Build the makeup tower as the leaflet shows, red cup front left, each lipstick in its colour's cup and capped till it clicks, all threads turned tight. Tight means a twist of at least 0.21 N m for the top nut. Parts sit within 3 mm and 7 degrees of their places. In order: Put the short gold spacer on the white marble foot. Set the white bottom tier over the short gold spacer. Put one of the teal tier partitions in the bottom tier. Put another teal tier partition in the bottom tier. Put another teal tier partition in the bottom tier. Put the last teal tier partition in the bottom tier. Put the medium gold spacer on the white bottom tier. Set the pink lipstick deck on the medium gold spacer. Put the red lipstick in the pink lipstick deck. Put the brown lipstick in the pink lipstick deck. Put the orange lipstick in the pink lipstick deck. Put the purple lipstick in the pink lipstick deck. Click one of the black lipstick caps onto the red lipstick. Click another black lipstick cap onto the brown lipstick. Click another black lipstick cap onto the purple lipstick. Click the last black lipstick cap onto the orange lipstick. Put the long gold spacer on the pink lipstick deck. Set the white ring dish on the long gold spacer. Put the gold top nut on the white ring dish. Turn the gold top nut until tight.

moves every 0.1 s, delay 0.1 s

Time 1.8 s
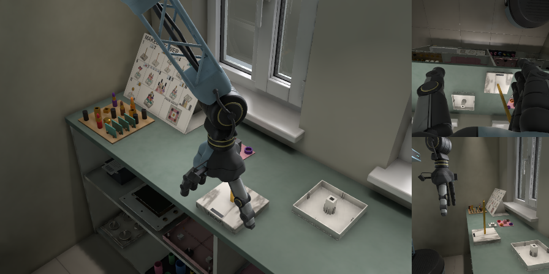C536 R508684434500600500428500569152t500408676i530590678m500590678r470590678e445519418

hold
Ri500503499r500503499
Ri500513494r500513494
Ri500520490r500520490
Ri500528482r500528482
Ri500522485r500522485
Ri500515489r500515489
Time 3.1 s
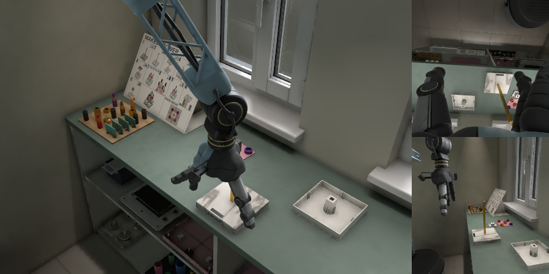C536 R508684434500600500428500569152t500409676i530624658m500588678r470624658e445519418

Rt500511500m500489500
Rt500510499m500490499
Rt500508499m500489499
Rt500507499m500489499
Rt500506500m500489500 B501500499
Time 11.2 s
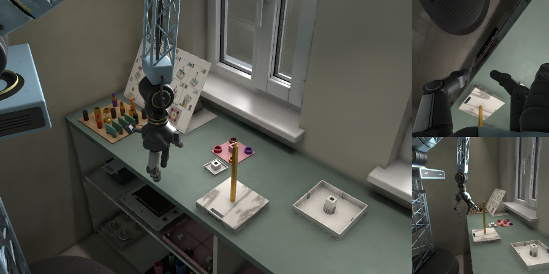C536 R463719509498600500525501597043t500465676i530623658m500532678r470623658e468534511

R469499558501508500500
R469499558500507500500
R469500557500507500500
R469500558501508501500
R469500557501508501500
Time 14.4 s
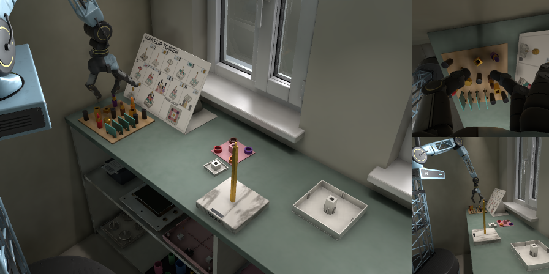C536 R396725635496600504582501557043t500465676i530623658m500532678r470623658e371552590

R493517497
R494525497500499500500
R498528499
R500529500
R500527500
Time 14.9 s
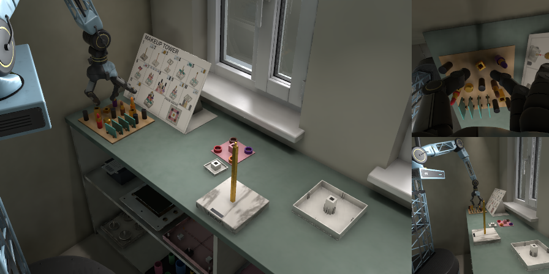C536 R394734635496600503582501558043t500465676i530623658m500532678r470623658e372559593

R500521500
R500515500
R500509499
R500505499
hold
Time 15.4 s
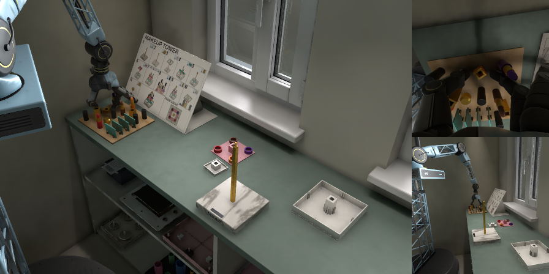C536 R394744635497600504582501557043t500465676i530623658m500532678r470623658e375567595

Rm500501501
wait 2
R500501499t500503500m500498500
R500500499t500505500m500496500
hold
Rt500504500m500496500
Rt500504500m500496500
Rt500504500m500496500
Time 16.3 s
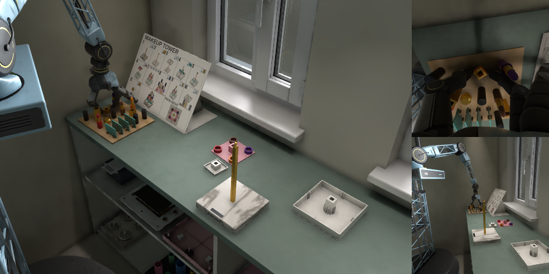C536 R394744635496600504582501557035t500470676i530623658m500529678r470623658e375567595

Rt500504500
Rt500504500m500496500
Rt500504500m500496500
Rt500501500m500499500
Rt500504499i500499500m500494498r500499500
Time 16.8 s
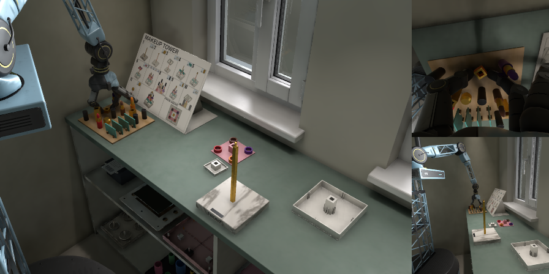C536 R394744635496600504582501557028t500474676i530623658m500525678r470623658e375567595

Rt500508497i500495504m500488496r500495504
Rt500510497i500492507m500486496r500492507
Ri500492506r500492506
R500500500i500494504r500494504
R500498500t500508498i500495503m500489496r500495503
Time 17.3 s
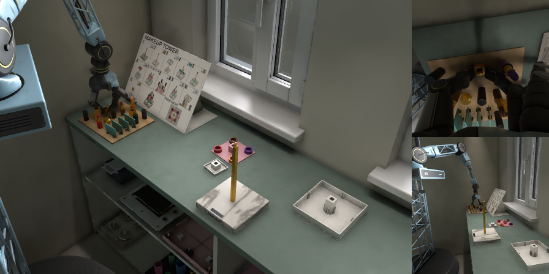C536 R394744635496600504582501557018t500478675i530614666m500519676r470614666e375567595

R500490500i500494504r500494504
R500479500i500493505r500493504
R500468499i500493504m500488496r500493504
R502463497500501500500i500497502
R510464489500503500500i500501499r500495503e498468488
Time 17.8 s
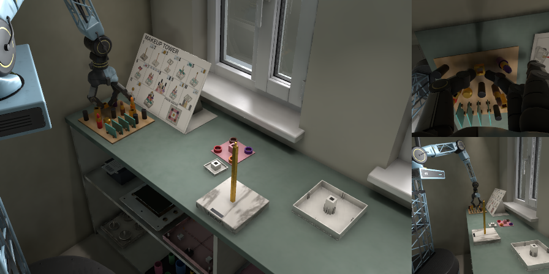C536 R394736635496600504582501557017t500478675i530605672m500519677r470604672e374561593

R520468479500504500500i500499500r500495502
R529471469499505500500i500499500
R536472463499505500500i500497501
R539474459499505500500i500496502r500496501
R540476457500504501500
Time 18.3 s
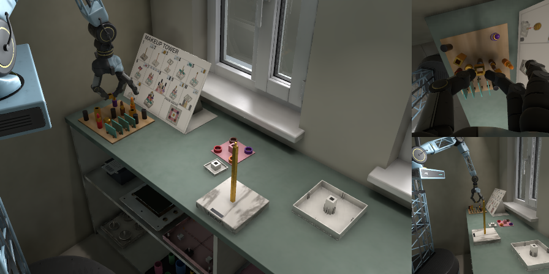C536 R406719623497600504586500551017t500478675i530602673m500519677r470598675e381543585

R541477456500504501500i500495502
R542478456499505500500
R541479456499505500500e529478475
R540480456499504500500i500498501e530479473
R542480455499504500500e531480471
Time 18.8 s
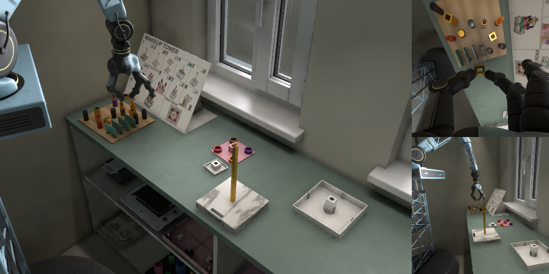C536 R427707600497600505590500544017t500478675i530596676m500519677r470594676e402528571

R542480455499504500500e530481470
R541481456499504500500e528483470
R541482456499504500500e525485471
R542483455500504501500e523486471
R542483455500504501500e522487471
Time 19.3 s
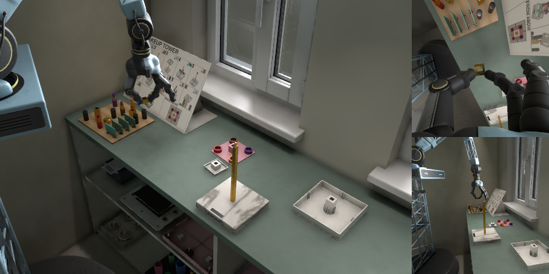C536 R448697576498600505593500537017t500478675i530595676m500519677r470594676e419518554

R542483455499504500500
R542483455499504500500
R541484456500504500500
R542485455500505500500
R543485455499504500500
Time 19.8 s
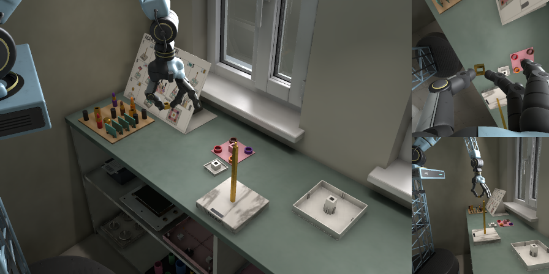C536 R470688552497600505595501531017t500478675i530595676m500519677r470594676e430512537

R542485455499504500500
R542485455500504500500e514498479
R543486454500505500500e514499480
R543487456500505499500
R542488456499504499500
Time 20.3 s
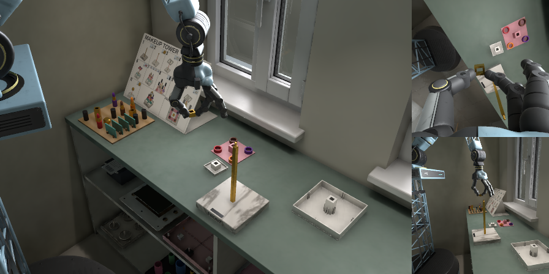C536 R492680528497600506597501523017t500478675i530595676m500519677r470594676e438510524

R542488454499504500500
R542489455500505500500
R541492457500506500500
R537495461500505500500
R528499471499504499500e515510491
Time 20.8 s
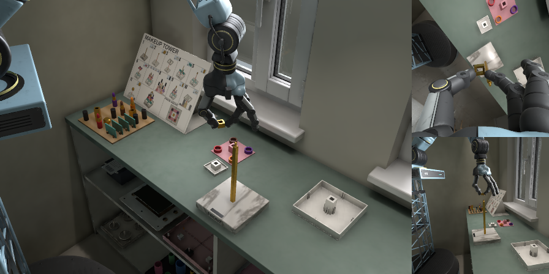C536 R514675505498600505599501514017t500478675i530595676m500519677r470594676e448512513

R518503481499504499500e511509497
R508504491e506506499
Re502502500
hold
hold
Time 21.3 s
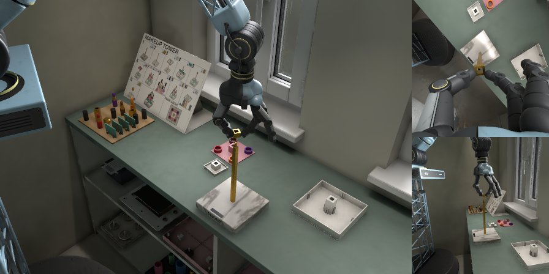C536 R522675495498600505600501509017t500478675i530595676m500519677r470594676e453516510

hold
hold
hold
R499500501
hold
hold
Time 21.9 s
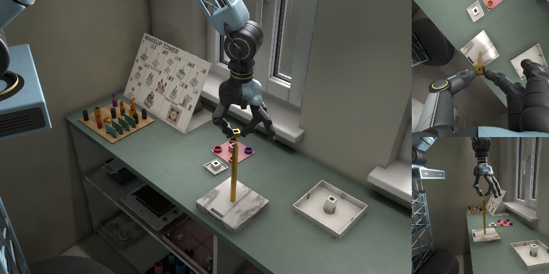C536 R522675495499600505600501509017t500478675i530595676m500519677r470594676e453516510

hold
R501501499501494500500
R502502498501487501500
R502502496501483501500
R502503497501481501500
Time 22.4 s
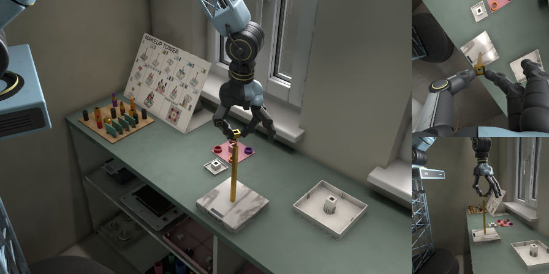C536 R523676495497600505598501521017t500478675i530595676m500519677r470594676e454516508

R502503497501481501500
R502503497501482501500
R502504496501483501500
R501506497501485501500
R500510498501491501500
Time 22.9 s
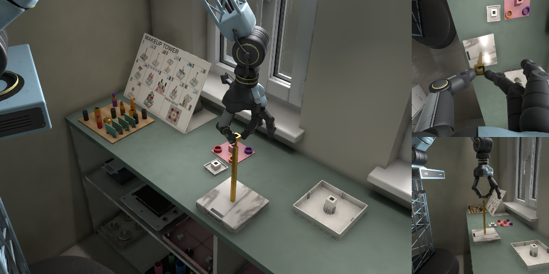C536 R523678493494600506585502552017t500478675i530595676m500519677r470594676e457518502

R500513500
R500515500e508510503
R500516500
R500519500500500499500
R499521500498499498500
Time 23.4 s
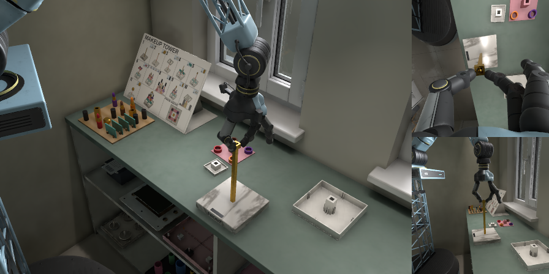C536 R524685493493600506583503556017t500478675i530595676m500519677r470594676e462522501

R498520501494497494500
R498516503490496489500
R497514503488495487500
R497513502487494486500
R497514502486494486500
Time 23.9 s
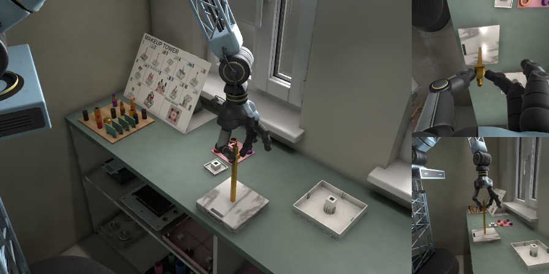C536 R523695493507599492579499561017t500478675i530595676m500519677r470594676e462526511

R497514503486494486500
R497514503486494486500
R497515502487494486500
R497517502488495488500m500487495
R498522501490496490500
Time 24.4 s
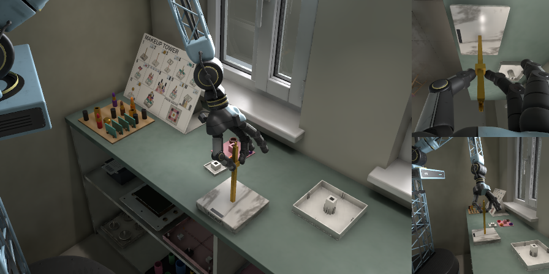C536 R522702494532591472572496570017t500479675i530595676m500519677r470594676e455536538

R499532501493497494500
R499541500497499497500
R500545499
R500546500
R500545500
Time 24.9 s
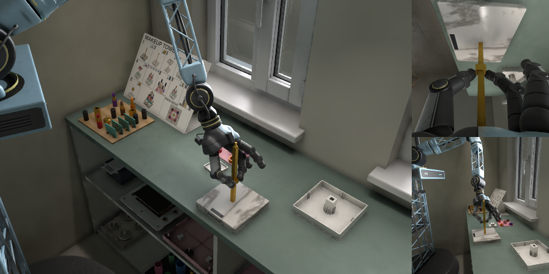C536 R522721494539586466570497572017t500479675i530595676m500519677r470594676e456557553

R499542500
R499533500
R500522500e510517495
R500511500e507507495
Re503502497
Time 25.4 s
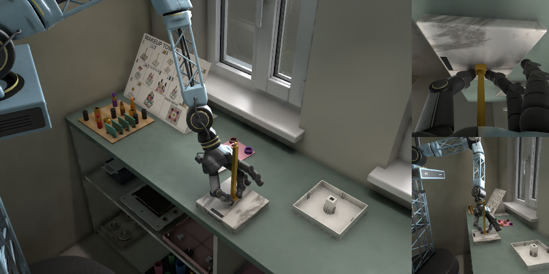C536 R522738494539586466570497572017t500479675i530595676m500519677r470594676e462574554

Rm500488496
hold
Rt500506498m500491497
Rt500502499m500497499
R500500500t500499500m500500499
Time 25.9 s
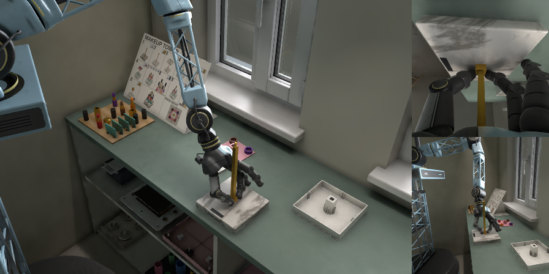C536 R522739494539586466569497572017t500479675i530595676m500519677r470594676e462575554

R500501500m500501500
Rt500499500
Rt500498500m500501500
Rt500495500i500504498m500503500r500504498
Rt500490501i500512494m500508500r500512494
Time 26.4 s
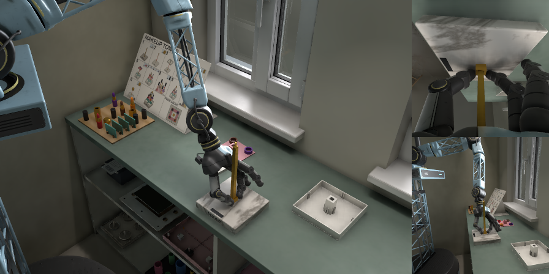C536 R522739494539586466569497572020t500478675i530595676m500522677r470594676e462575553

Rt500485502i500517491m500510501r500516491
Rt500484502i500516490r500521488
Rt500486502i500515489m500504501
R499500499t500488501i500513490r500511492
R499493499i500511492r500508494
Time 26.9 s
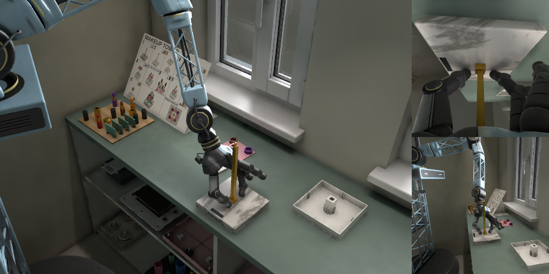C536 R522738494539586466569497572042t500466675i530615664m500531678r470618663e462575554

R500484499t500497501i500507494m500499500r500506494
R500474500t500504500r500505496
R500469500t500505500i500501499
R500468500t500505500
R500467499t500502500
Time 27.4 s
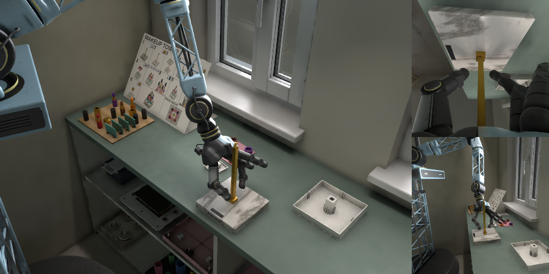C536 R522727494539586467569496572044t500463676i530621660m500531678r470625657e460566553

R501467499t500503499i500502498m500494499r500499501
R502466499t500502500i500502498m500499500
R506462496m500498500
R510459490t500502500i500504496m500503500
R520459482m500502500
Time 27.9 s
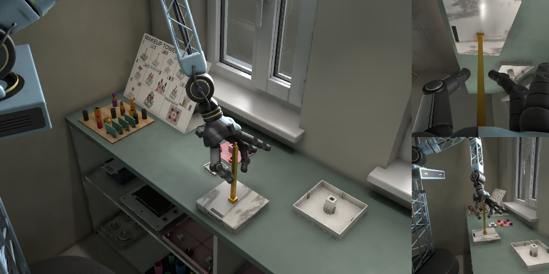C536 R524709493539586467569496572039t500466676i530621660m500528678r470624657e454550551

R532462476r500500499
R544473474i500503497
R552485474r500501499
R556499479
R558509485
